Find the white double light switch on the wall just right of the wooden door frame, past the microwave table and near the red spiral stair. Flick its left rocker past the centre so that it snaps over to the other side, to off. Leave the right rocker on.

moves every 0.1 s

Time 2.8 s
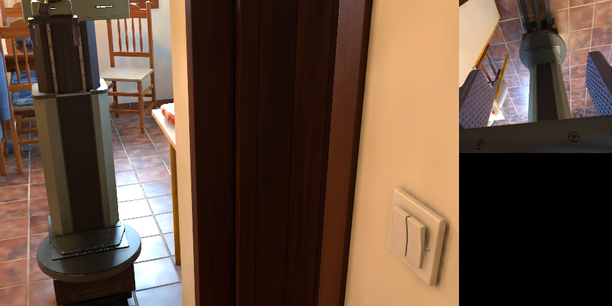C522 R387566602500600500405500468094e382518627

hold
R509500498499503498500
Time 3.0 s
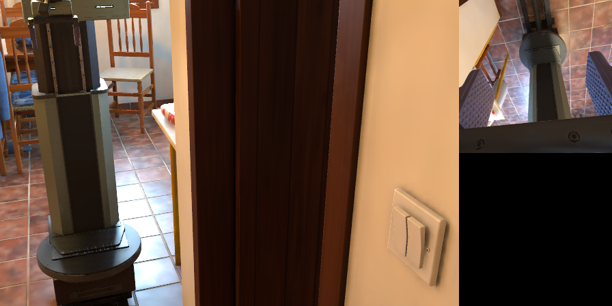C522 R388566602500600500405500469094e382518627

R524500494496507496500
R537499491495511494500
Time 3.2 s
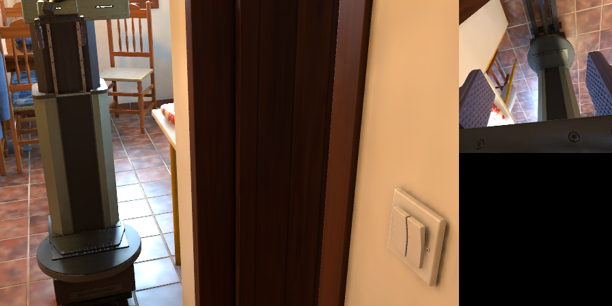C522 R395566600504600496403503475094e385518626

R545499489494513492500
R548498489495514490500
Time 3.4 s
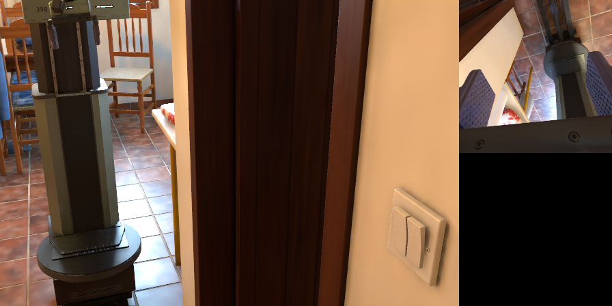C522 R405566598509599491401508485094e391518626

R549497490496515489500
R549496491496515488500
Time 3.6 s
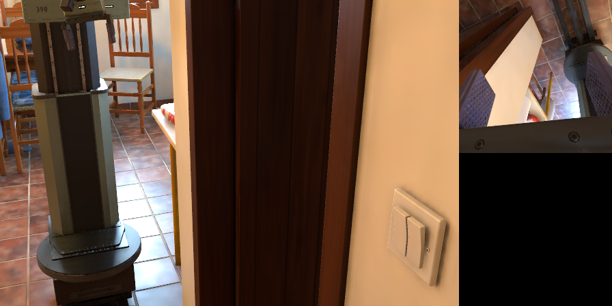C522 R415565596516598487401516496094e397518625

R548495492497515488500
R542495493498513489500
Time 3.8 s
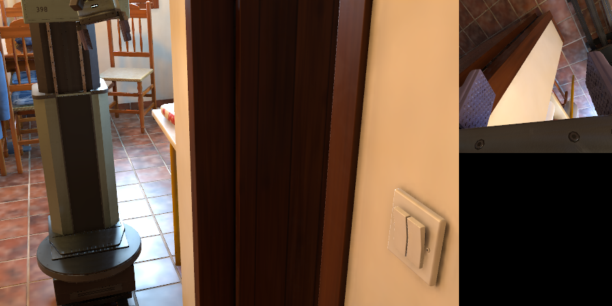C522 R425564594522596483403524507094e403518625

R533496495499510491500
R521497497499506494500
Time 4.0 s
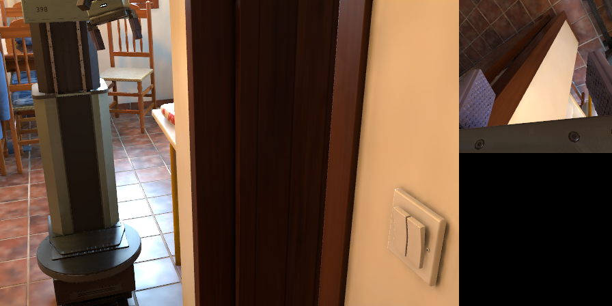C522 R432564593527594481405529513094e407518625

hold
hold
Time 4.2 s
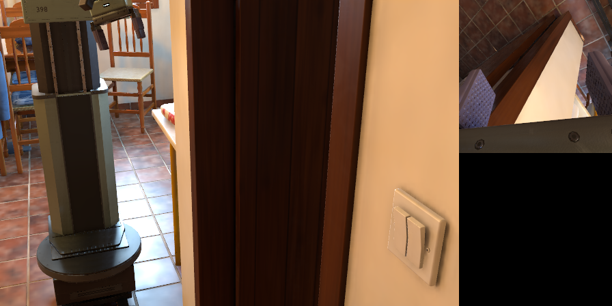C522 R433563593528594480406531514094e409518625

R500500500
hold
hold
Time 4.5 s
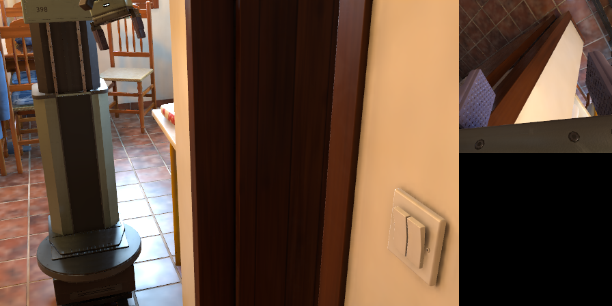C522 R433563593528594480406531514094e409518625

B503500500
B509500500
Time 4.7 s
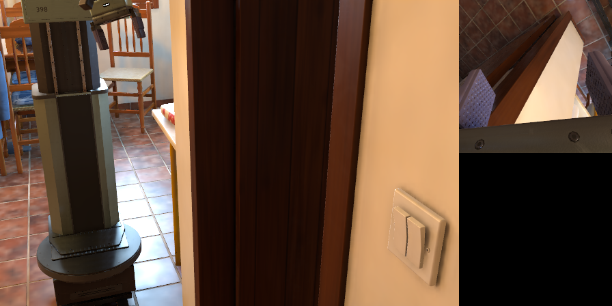C522 R433563592528594480406531514094e409518625

B515500500
B521500501
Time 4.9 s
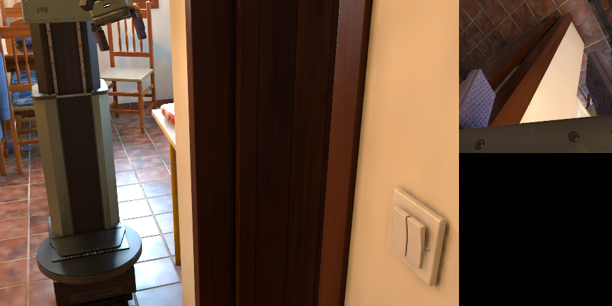C522 R434563588528594480406531514094e410518622

B527500501
B532500501
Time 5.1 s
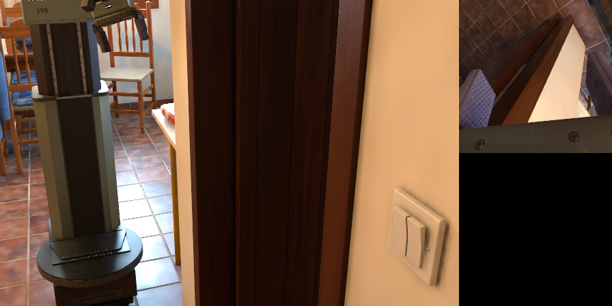C522 R437563583528594480406531513094e412518616

B537500501
B542500501
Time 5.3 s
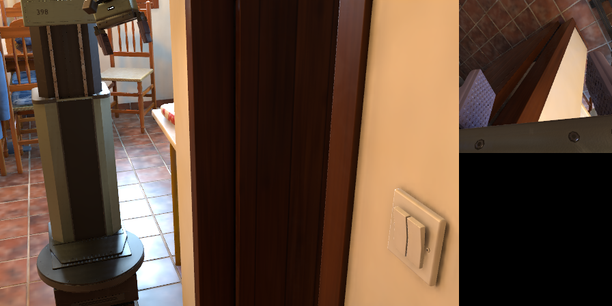C522 R440563575528594480406531513094e414518609

B547500501
B551499501
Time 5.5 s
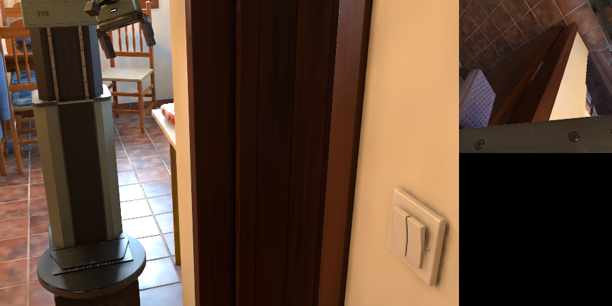C522 R443563565528594480406531513094e418518599

B555499501
B559500501
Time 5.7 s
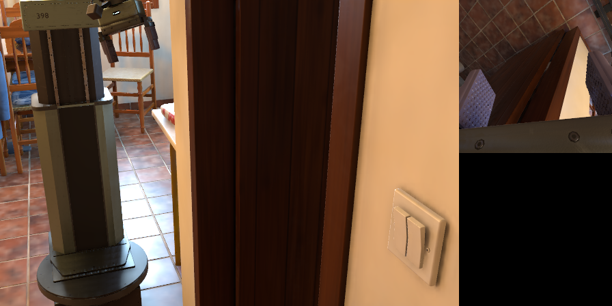C522 R447563553528594480406531513094e422518588

B562500502
B565499502
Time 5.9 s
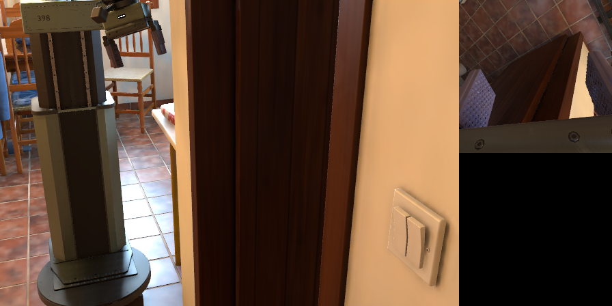C522 R452563540528594480406531513094e426518575

B568499502
B570500502
